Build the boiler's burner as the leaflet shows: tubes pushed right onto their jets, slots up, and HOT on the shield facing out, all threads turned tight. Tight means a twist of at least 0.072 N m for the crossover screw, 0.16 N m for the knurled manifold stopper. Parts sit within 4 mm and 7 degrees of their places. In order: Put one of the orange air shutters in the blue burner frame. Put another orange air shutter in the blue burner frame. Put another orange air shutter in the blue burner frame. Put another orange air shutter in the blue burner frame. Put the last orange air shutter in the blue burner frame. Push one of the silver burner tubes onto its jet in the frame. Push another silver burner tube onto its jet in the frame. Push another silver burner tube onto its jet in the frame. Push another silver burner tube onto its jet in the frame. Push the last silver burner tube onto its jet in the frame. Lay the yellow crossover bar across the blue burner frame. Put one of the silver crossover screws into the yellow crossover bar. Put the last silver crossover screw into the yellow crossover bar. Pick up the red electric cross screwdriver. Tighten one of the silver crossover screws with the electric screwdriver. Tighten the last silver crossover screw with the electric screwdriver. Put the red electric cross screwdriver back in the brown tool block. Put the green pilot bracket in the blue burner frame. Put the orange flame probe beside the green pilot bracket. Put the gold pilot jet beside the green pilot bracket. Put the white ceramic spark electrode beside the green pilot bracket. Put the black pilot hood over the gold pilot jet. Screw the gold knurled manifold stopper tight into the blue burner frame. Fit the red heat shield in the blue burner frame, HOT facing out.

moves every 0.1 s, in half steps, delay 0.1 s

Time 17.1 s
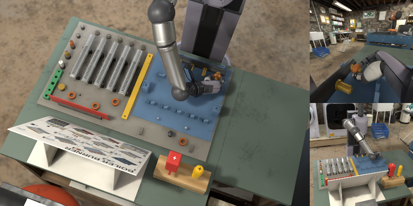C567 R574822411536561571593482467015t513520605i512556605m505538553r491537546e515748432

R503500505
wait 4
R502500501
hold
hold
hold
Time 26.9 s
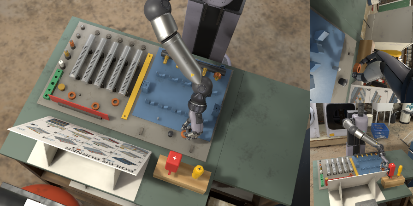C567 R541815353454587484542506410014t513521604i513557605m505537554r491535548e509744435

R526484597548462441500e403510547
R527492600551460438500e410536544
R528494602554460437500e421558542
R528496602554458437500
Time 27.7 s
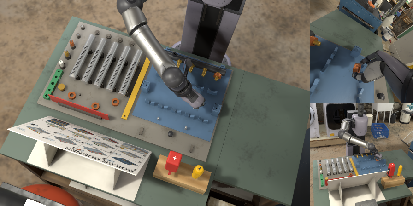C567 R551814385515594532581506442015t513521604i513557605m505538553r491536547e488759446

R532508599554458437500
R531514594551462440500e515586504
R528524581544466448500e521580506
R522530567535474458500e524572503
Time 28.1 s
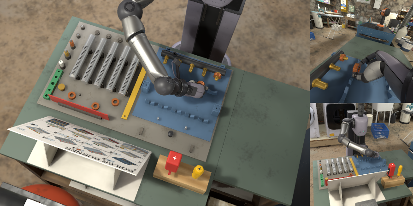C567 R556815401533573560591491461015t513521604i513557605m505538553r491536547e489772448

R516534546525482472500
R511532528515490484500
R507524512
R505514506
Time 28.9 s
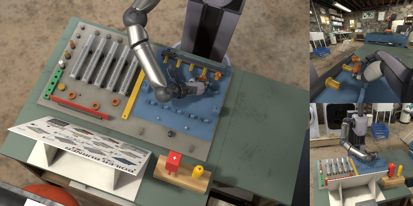C567 R558821407537561570593482467015t513521604i513557605m505538553r491536547e493779448

hold
hold
hold
hold
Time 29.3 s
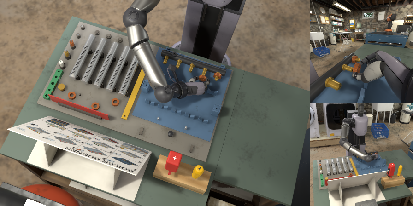C567 R558821407537561570593482467015t513521604i513557605m505538553r491536547e493779448

Rt503515496
hold
hold
hold
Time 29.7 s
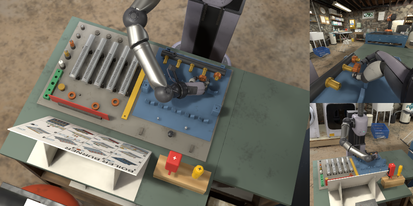C567 R558821407537561570593483467015t514521605i513557605m505538553r491536547e493779448

hold
hold
hold
hold
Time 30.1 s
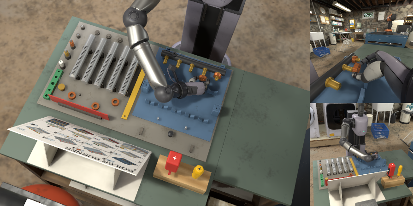C567 R558821407537561570593483467015t514521605i513557605m505538553r491536547e493779448

hold
hold
hold
hold
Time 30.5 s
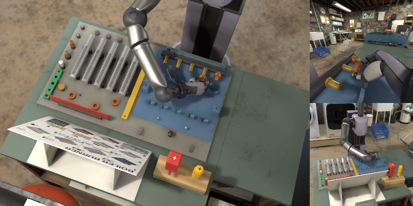C567 R558821407537561570593483467015t514521605i513557605m505538553r491536547e493779448

hold
hold
hold
hold
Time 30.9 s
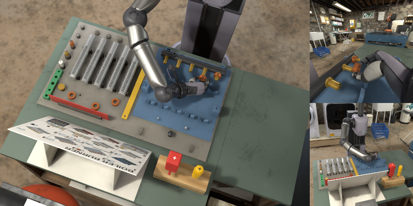C567 R558821407537561570593483467015t514521605i513557605m505538553r491536547e493779448

hold
hold
hold
hold
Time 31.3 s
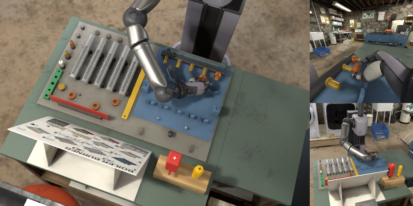C567 R558821407537561570593483467015t514521605i513557605m505538553r491536547e493779448

hold
Rt500515496
hold
hold
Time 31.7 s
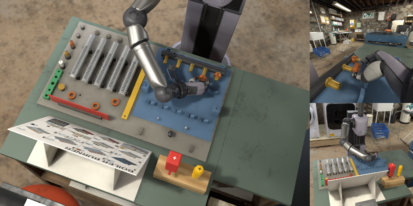C567 R558821407537561570593483467015t513521604i513557605m505538553r491536547e493779448

hold
hold
hold
hold
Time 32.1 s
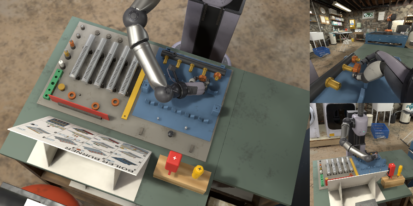C567 R558821407537561570593483467015t513521604i513557606m505538553r491536547e493779448

hold
hold
hold
R499504502
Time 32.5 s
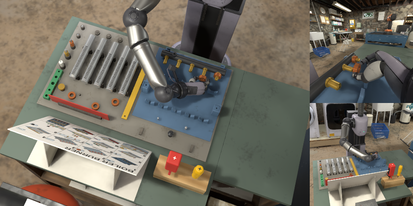C567 R558821407537561570593483467015t513521604i513557606m505538553r491536547e493779448

R499508504
R500510506
R503508511t503515496
R507506519
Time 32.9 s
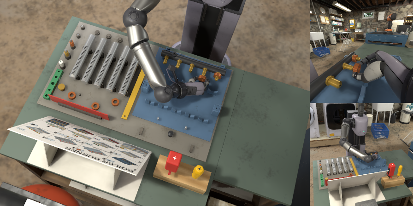C567 R558822408537561570593482467015t513521604i513557606m505538553r491536547e493780448

R511502528
R513500535
R514500537
R511500532
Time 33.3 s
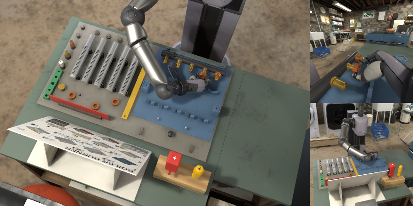C567 R560822413537561570593483467015t514521604i513557605m505538553r491536547e490780450

R511500526
hold
hold
R503498503
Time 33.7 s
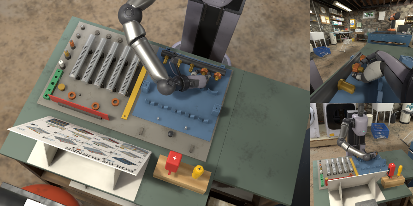C567 R561823416537561570593483467015t514521604i513557605m505538553r491536547e488780452

hold
hold
hold
Rt501514497i501486496
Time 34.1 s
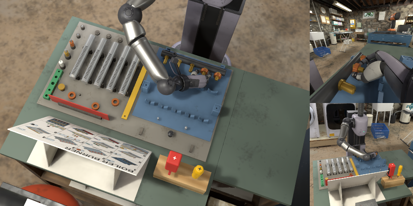C567 R561822416537561570593483467015t514521604i513557605m505538553r491536547e488780452

Rt500506499i500494499
Rt500499500i501500500
Rt500499500i501502500
Rt501497500i501503500
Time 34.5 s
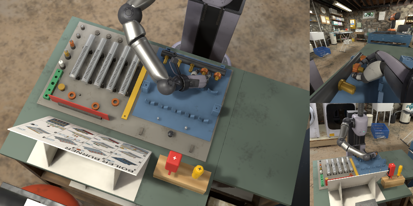C567 R561822416537561570593483467017t513519605i513559606m505538553r491536547e488780452

Rt500497500i500504500
Rt500496500i500505500m500499503r500499503
Rt499497500m500499506r500498505
Rm500498506r500498505
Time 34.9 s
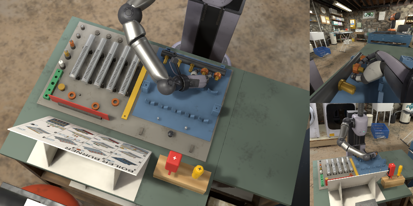C567 R561822416537561570593483467023t513515605i513564606m505537556r491535550e488780452

Ri499500500m500500505r500499505
Rm500500504
hold
Rr500500501
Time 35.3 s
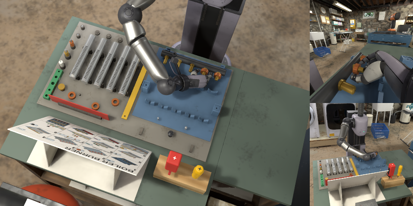C567 R561822416537561570593483467024t513514605i512564606m505536562r491534555e488780452

hold
hold
hold
hold
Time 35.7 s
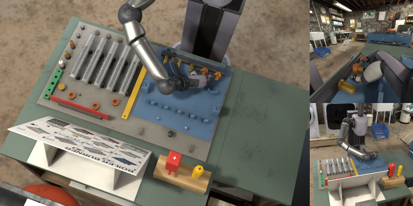C567 R561822416537561570593483467024t513514605i512564606m505536562r491534555e488780452

hold
hold
hold
hold
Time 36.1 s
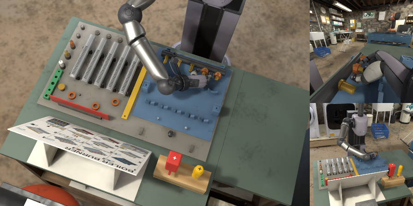C567 R561822416537561570593483467024t513514605i512564606m505536562r491534555e488780452

hold
hold
hold
R501492498t499498500i500503500
